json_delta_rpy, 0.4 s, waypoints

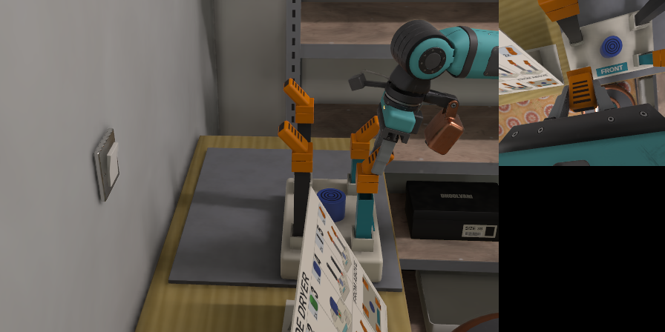R 507 19 257, 26 -6 -97, -24 -97 -1, 41. Base. Camera 892 1083 873, -12 -86 -49, -99 15 -2

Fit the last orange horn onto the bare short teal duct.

{"arm": {"position": {"x": -0.1, "y": 0.1, "z": -5.8}, "rotation": {"roll": 0.0, "pitch": 0.0, "yaw": -0.1}, "grip": 0.32}, "base": {"forward": 0.0, "left": -0.1, "turn_left": 0.0}}
